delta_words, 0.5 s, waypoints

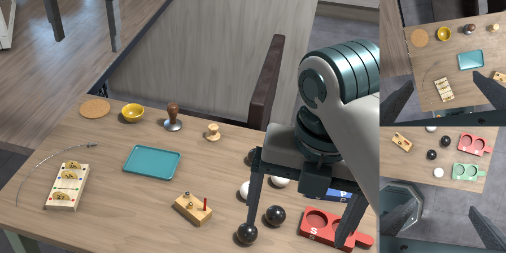R 154 497 344, 0 100 2, 96 1 -29, 114. L -222 453 791, 0 100 0, 95 0 -31, 128. Camera 1572, 0 67 75, 100 0 0

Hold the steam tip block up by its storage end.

R left 24 down 51 away 48 tipaway 12 ccw 16 tipleft 3 close 21 L right 5 down 1 near 7 cw 1 close 17
